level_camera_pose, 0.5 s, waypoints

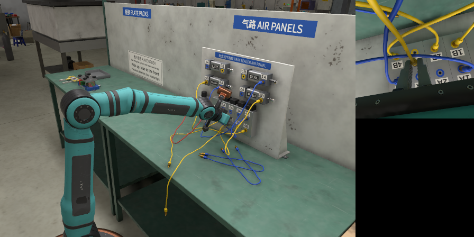R 269 601 1286, 66 56 51, -61 0 79, 12. Base. Camera 1597, 0 41 91, 100 0 0
R567650572566556551439500579012 B500500500

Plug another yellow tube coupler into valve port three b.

R567650572566556551439500579000
